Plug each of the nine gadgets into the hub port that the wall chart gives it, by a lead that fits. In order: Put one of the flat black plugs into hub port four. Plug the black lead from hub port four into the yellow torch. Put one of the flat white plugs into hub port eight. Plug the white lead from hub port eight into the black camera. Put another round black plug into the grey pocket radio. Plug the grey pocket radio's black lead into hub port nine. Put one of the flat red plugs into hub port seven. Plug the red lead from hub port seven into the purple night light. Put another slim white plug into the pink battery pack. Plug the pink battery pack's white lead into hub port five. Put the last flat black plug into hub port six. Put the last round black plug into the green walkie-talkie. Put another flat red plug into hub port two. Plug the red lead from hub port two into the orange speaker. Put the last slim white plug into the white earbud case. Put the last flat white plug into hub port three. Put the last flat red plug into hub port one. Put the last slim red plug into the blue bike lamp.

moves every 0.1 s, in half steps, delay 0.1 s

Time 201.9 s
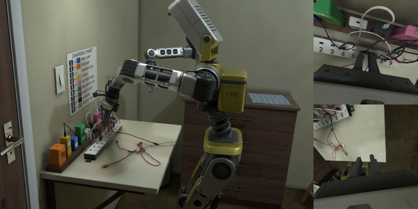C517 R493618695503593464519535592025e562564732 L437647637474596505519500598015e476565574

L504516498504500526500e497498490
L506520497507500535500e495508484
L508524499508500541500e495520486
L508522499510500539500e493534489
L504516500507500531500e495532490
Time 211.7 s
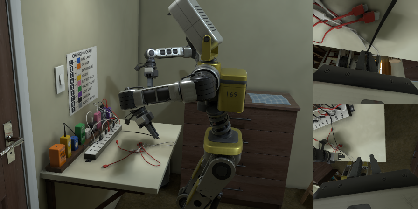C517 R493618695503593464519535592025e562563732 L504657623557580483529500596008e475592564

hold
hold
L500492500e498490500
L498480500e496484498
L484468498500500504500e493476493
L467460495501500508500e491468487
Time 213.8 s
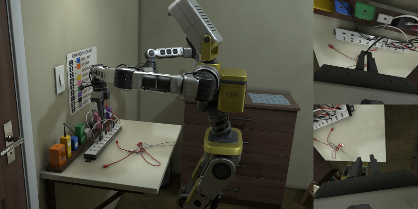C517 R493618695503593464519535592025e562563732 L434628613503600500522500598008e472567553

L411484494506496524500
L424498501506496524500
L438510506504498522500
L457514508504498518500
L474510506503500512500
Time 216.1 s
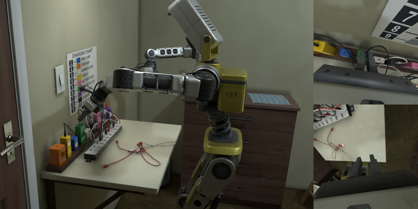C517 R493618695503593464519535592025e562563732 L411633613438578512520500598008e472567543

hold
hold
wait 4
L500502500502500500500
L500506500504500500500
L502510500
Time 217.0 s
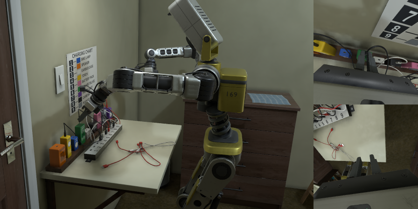C517 R493618695503593464519535592025e562563732 L411634613438577513520499598008e472568543

L502512500
L500516500
L500520500
L504526500e500506502
L504530500
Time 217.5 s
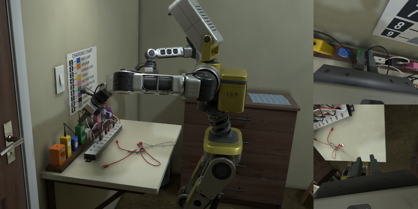C517 R493618695503593464519535592025e562563732 L411636613437576514520498598008e472569543

L506532499
L506532499499500494500
hold
L504524500
L502514500
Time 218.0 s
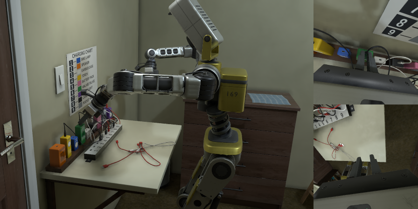C517 R493618695503593464519535592025e562563732 L411637613436575514520498598008e472570543

L500502500
L500500500
hold
hold
L500500500500500500510
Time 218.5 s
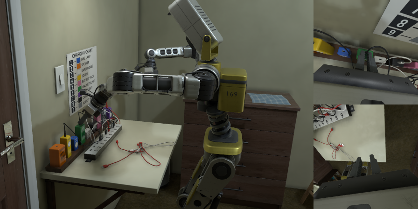C517 R493618695503593464519535592025e562563732 L411637613438577514520498598008e472570543

hold
hold
hold
L502496500
L508488499
L520476496
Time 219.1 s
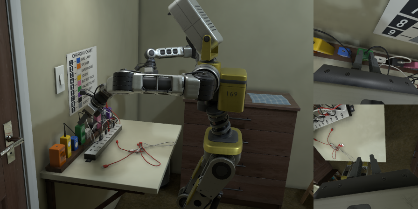C517 R493618695503593464519535592025e562563732 L411637613438577514520498598018e472570543

L535464491
L551454489e507462473
L565450488500498498500e509458473
L573462491503488494496e508468481
L576484501507474487500e502484504
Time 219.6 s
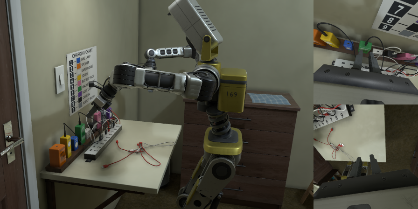C517 R493618695503593464519535592025e562563732 L424626610438578514518497598018e473562537

L577508511510460483491e495502531
L578526519512448479500e492512543
L576536521514444475500e491524553
L575540523516442474500e493528549
L575538523516442474491e494532547
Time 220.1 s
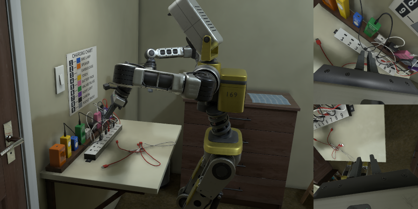C517 R493618695503593464519535592025e562563732 L445630614451587499475487596009e472563544

L577538523516442474500e496536539
Re498502500 L577538523516442474500e499536532
L576540521516442474500e498540526
L574540521516442474500e500540520
L575536523516440474500
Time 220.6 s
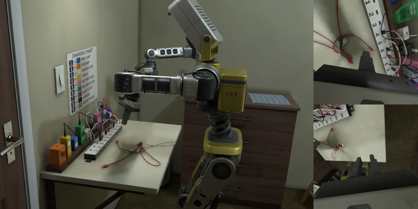C517 R493618695503593464519535592025e562563732 L465641620475597492427487567000e471572553

L564532518514450479500
L543522512509468487500
L527516507505480491500
L525514512505486491500e506544497
L523512510505486491500e521610490
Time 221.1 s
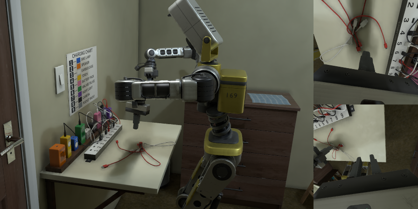C517 R493618695503593464519535592025e562564732 L478647624492600496407494537000e472580556

L520514504505482493500e535638491
L518522500503480494500e542622496
L518536504503482494500e546602502
L519548506503484494500e546584502
L512544503e532550499
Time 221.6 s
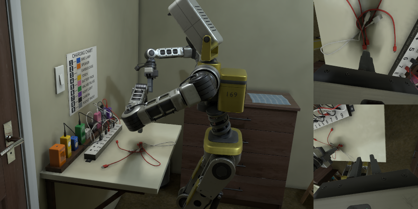C517 R493618695503593464519535592025e562564732 L483654626500600499402500522000e481609555

L504530502
L500514500
L500506500
hold
hold
L500502500
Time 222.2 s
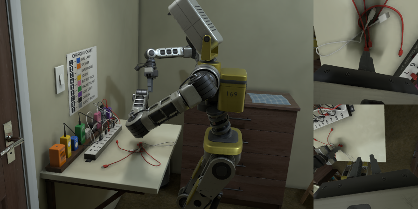C517 R493618695503593464519535592025e562563732 L484659626500600500402500519000e485616555

L500508500
L500516500
L500522500
L500526500
L500526500
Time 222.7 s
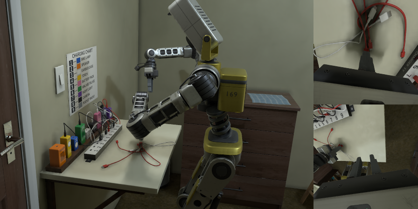C517 R493618695503593464519535592025e562563732 L484663626500600500402500520000e486617555

L500520500
L500512502
L502504504
L505504510
L508504521
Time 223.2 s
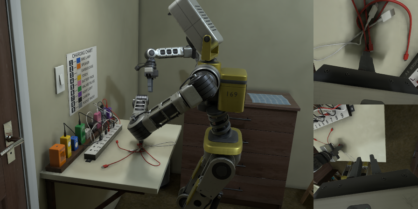C517 R493618695503593464519535592025e562563732 L484666626500600500402500519000e487618555

L513504529
L513504533
L513504531
L510504525
L508502517
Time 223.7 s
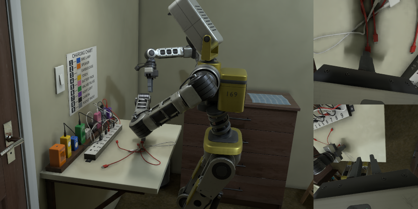C517 R493618695503593464519535592025e562563732 L487666633500600499402500520000e488619561

L505496510
L502488504502500500510
L498476496510500499506e490494481
L495470492518498498510
L495478486533498493500
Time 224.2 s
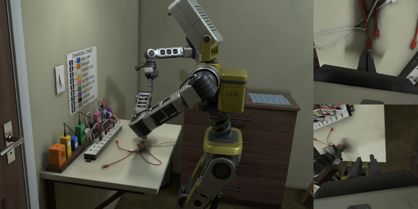C517 R493618696503593464519535592025e562563732 L488663634500600504402500520002e488618562

L496490480549498489509
L496500474559498488500e542546373
L496502474563498488508e558542372
L494502476563498488500e565530381
L494500478557496491504e565516399
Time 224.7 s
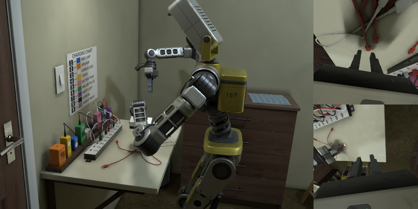C517 R493618695503593464519535592025e562564732 L487661629509586550402500518026e495626535

L494502482546496494500
L495502488530498495500
L497502494516500496500
hold
hold
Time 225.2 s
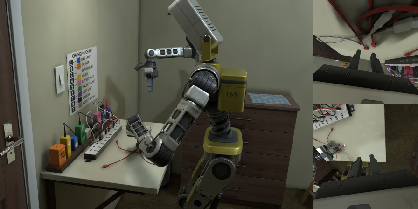C517 R493618695503593464519535592025e562563732 L486661625512567574401500516030e506628518

hold
hold
L502500500498492500500
L502502500498484500495
L504504500500472500500
L504506502500464500497e548530497
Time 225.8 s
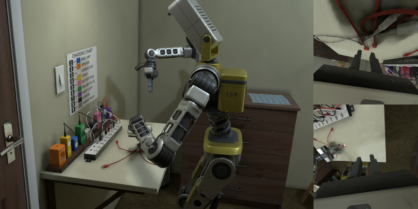C517 R493618695503593464519535592025e562563732 L486661625506567574400500508025e508629518

L503508508500466500500e560542514
L501512514500474500500e557542527
L498516516500484500500e541532528
L498518516e525522526
L499516512e518514518
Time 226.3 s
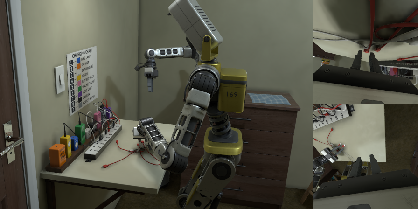C517 R493618695503593464519535592025e562564732 L486664628489567573401500484022e520638522

L499512506500500500478e515510513
hold
hold
hold
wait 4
R501506486502500500503 L502492500e504502504
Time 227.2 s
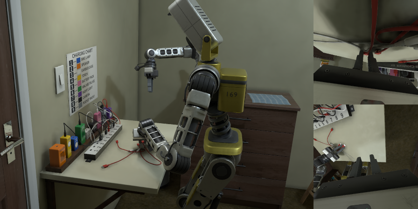C517 R493618695503593464519535592025e562564732 L486666629488567573401500484015e523640525

R499512470504500500506 L502480498498502502500e505504508
R501522446508502499500 L499464488495510507500e496500504
R501530426510504501504 L496456476491520511500e484494498
R500536412510504501500 L494456458483534516500e460478482
R501536407510504501503 L493460444478546522500
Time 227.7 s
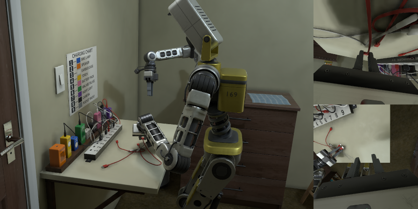C517 R493622685503595469520530593035e557562731 L486660627491569572400495492015e522640525

R501538405512504501500 L490462435474552527500
R501538405512504501503 L492462432474554527500
R501538405510504501500e409474456 L492462434474554527500
R501536407510504501500 L492462434472554527500
R501536407512506501500 L492462432472552527500
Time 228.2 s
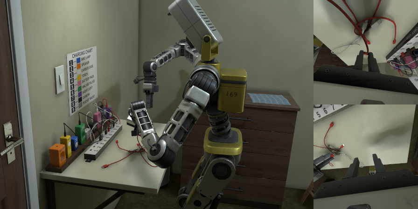C517 R493633660501598480523519595041e537556723 L484649610502583556411476539015e507628516

R501538405512506501500 L492462432474552527500
R501538405510504501500 L492464434474554527500
R499536406510504501500e412498404 L492464434472554527500
R499536408510504501500e420506393 L492462434472552527500
R501538407510504501500e431514390 L492462432474552527500
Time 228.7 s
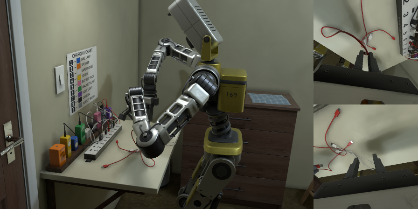C517 R494643635500600491527509596041e511554701 L482639593502595532448473581015e497615510

R502540411510504501500 L494464434474554527500e485434465
R501542422510504501500 L492464434472552527500e486420459
R501546446 L492462436474550527500e498424460
R501550470502502500500 L494466440476548522500e509446465
R499542488 L496474454482538518500
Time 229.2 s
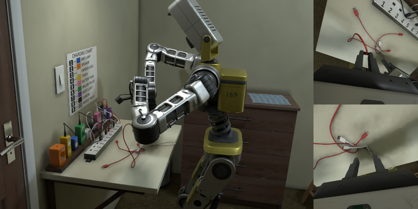C517 R494654614500600500530500595041e497560675 L479629575487599511498489599015e494597501

R500530496 L495484470487524511500
R500514500 L497492486493512507500
L500496496
hold
L500500500
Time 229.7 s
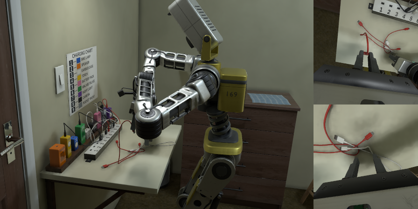C517 R494661612500600500531500595041e495565672 L479625568479598504520500598015e496592497

hold
hold
hold
hold
hold
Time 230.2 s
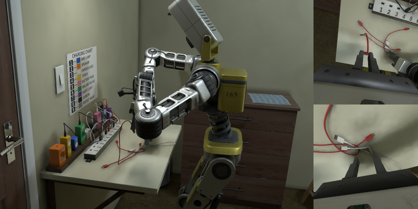C517 R494661612500600500531500595041e495565672 L479625568479598504519500598015e496592497

hold
hold
hold
hold
hold
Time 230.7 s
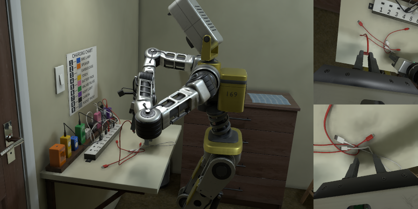C517 R494661612500600500531500595041e495565672 L479625568479598504519500598015e496592497

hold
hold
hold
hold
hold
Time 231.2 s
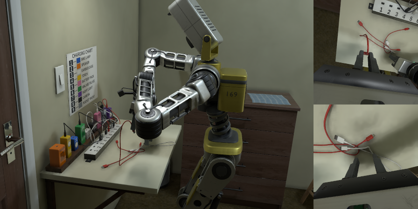C517 R494661612500600500531500595041e495565672 L479625568479598504519500598015e496592497

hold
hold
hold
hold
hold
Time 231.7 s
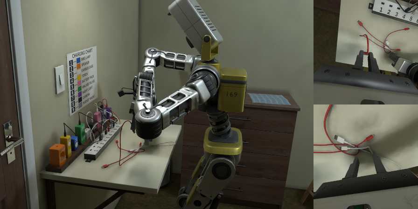C517 R494661612500600500531500595041e495565672 L479625568479598504519500598015e496592497

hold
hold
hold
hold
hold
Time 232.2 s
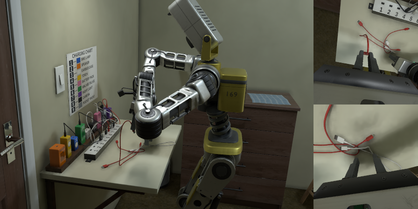C517 R494661612500600500531500595041e495565672 L479625568479598504519500598015e496592497

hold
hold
R500504500502504500503
R500510500506510499506
R502516500508514497500
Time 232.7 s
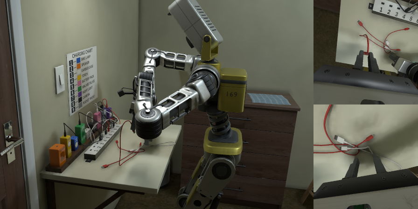C517 R494661612500600500532500595044e495565671 L479625568479598504519500598015e496592497

R504522500506516497500
R502524502504514498500
R502522502504508498500
R500516500
R500510500 L500498500
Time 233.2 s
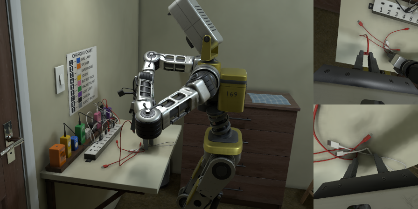C517 R495666612503600506543494590047e494569668 L479625568479598504519500598015e496592497

L502486496
L503470492e499474490
R500504500 L507444485e499452486
L512422481e500436484
L514408477e506426481
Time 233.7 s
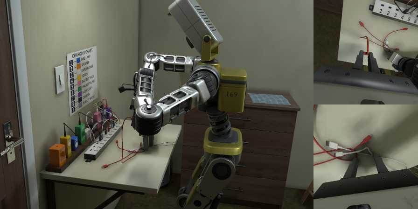C517 R495667612503600506543494590047e494570668 L480619566479598504519500598015e496587495

L514404475e510424481
L514402475e517428484
L516402474e517438486
L514402475e516440495
L514402475e520440494
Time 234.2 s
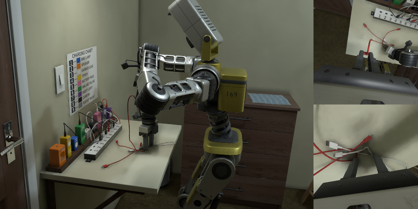C517 R495667612503600506543494590047e494570667 L484593560479598504519500598015e499568491

L514402475e524438496
L514402477e526438498
L512410479e534436497
L512418479e546434494
L512420479e558434493
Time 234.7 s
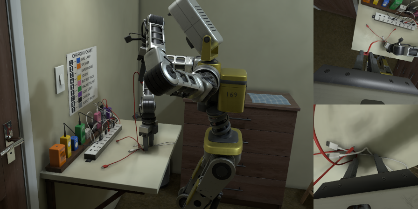C517 R495667612503600506543494590047e494570668 L488567553480598504519500598015e506552490

L512418479e564432498
L510426481e562440502
L507444485e551454505
L503466492e535470505
L502484496
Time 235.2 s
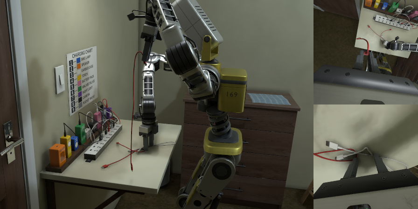C517 R495667612502600506543494590047e494570668 L491548548479598504519500598015e521536490

hold
hold
L498502500
hold
hold
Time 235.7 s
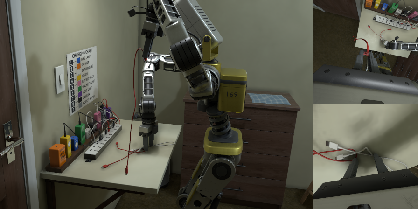C517 R495667612502600506543494590047e494570668 L491546548479598504519500598015e523534490

hold
hold
hold
hold
hold
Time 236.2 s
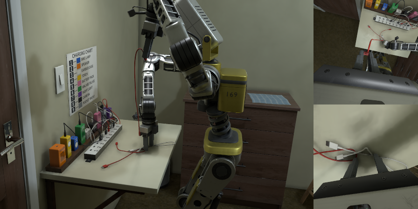C517 R495667612502600506543494590047e494570668 L491546548479598504519500598015e523534490

hold
hold
hold
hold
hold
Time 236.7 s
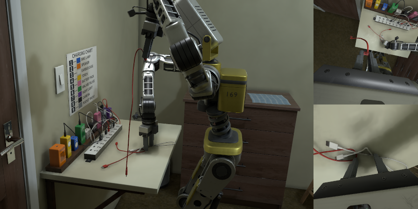C517 R495667612502600506543494590047e494570668 L491546548479598504519500598015e523534490

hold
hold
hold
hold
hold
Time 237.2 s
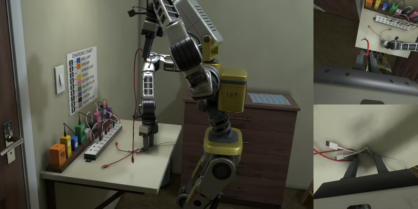C517 R495667612502600506543494590047e494570668 L491546548479598504519500598015e523534490

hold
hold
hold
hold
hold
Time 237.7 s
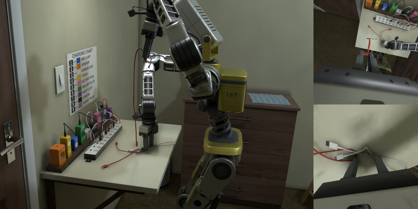C517 R495667612502600506543494590047e494570668 L491546548479598504519500598015e523534490

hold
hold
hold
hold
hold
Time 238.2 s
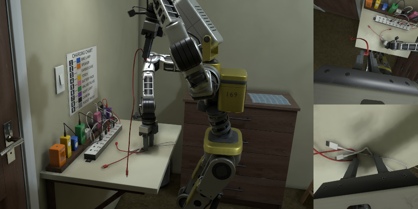C517 R495667612502600506543494590047e494570668 L491546548479598504519500598015e523534490

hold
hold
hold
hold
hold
